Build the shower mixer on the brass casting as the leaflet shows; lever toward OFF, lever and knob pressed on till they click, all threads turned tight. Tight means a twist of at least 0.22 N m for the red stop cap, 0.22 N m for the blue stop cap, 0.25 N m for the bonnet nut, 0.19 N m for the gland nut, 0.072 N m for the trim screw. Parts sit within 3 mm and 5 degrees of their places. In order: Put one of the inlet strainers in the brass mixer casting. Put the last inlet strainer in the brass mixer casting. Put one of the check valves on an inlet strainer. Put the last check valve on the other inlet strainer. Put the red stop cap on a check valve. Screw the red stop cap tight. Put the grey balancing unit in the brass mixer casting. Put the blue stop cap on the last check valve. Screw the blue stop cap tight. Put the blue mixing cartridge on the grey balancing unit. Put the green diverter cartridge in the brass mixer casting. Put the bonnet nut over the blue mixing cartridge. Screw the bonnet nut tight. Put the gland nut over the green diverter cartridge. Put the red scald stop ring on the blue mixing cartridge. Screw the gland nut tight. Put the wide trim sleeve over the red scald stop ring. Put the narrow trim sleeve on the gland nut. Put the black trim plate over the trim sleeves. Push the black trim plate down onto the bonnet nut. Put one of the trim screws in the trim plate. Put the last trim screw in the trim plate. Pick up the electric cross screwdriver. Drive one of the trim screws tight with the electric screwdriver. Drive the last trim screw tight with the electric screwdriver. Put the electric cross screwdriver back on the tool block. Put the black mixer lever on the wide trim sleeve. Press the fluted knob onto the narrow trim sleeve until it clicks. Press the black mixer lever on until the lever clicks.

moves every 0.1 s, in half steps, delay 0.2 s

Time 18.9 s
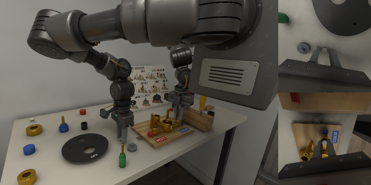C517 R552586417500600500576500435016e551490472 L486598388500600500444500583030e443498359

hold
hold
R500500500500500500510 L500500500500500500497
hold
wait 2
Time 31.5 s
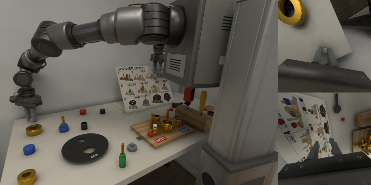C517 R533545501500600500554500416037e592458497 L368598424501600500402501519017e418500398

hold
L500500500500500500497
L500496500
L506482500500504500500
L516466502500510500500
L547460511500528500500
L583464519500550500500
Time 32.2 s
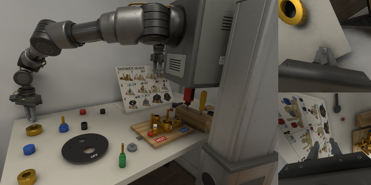C517 R533545501500600500554500416037e592458497 L369596424501600500402501520016e418499397

L605470524500564500500
L610476526500566500500
L610480528500568500500
L608482526498568499500
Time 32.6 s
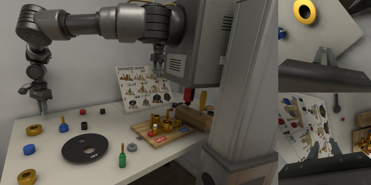C517 R533545501500600500554500416037e592458497 L385589428500600500415500552016e416490385

L610482526499568497500e500482496
L611480525499566497500
L610480526501568498500
L610480526500568500500
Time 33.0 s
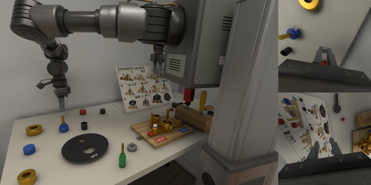C517 R533545501500600500554500416037e592458497 L406586433500600500447500585016e415487381

R500500500 L612482527500568500500
L611480529499568497500
L611482529499568497500e509484562
R502500501 L610480528499566497500
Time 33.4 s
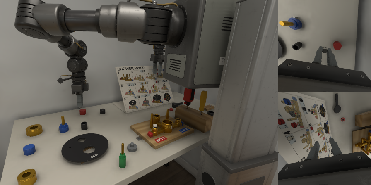C517 R533545501500600500554500416037e592458497 L428582438499600500491500600016e415485385

L612480527500568500500
L606480527500566500500
L593484521500558500500
L578486520499548497500
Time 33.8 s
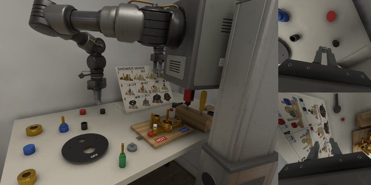C517 R533545501500600500554500416037e592458497 L450578444499600500538500593016e418482399

L559490514499534497500
L543494511501526498500
L526496506500516500500
Le505494513
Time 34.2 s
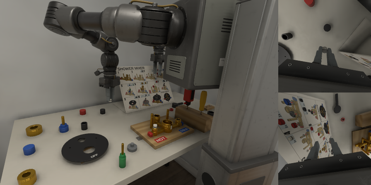C517 R533545502500600500554500416037e592458497 L464575448500600499564500577016e422480413

hold
hold
hold
hold
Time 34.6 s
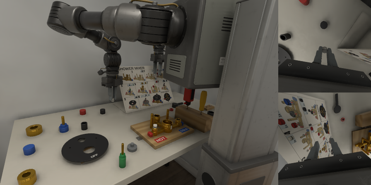C517 R533545502500600500554500416037e592458497 L467575448500600499568501573016e423479416

hold
L499498497
hold
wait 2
B499500501
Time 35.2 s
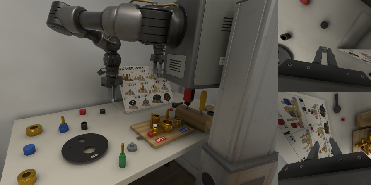C517 R533545501500600500554500416037e592458497 L466575448500600499568501574016e423479416

B491500501
B477500500
B461500496
B449501490
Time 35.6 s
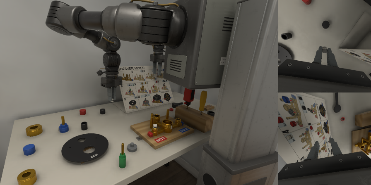C517 R532546500500600500555500417037e591458496 L466575445500600499567501575016e423479413

B443501490
B444502491
B452502493
B465502494
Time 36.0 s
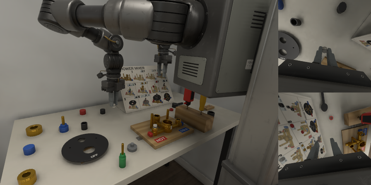C517 R539545478500600500555500417037e597458478 L473575424500600500567500575016e429479394

B480502497
hold
hold
hold
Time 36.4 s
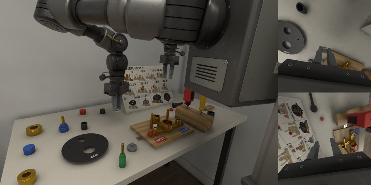C517 R544545467500600501554501416037e603458463 L477575413500600500568500574016e434479382

hold
hold
hold
hold
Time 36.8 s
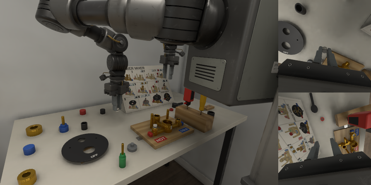C517 R544545468500600500554500416037e603458463 L477575414500600499568501574016e434479382

hold
hold
hold
L503498499500502500500 B500500500
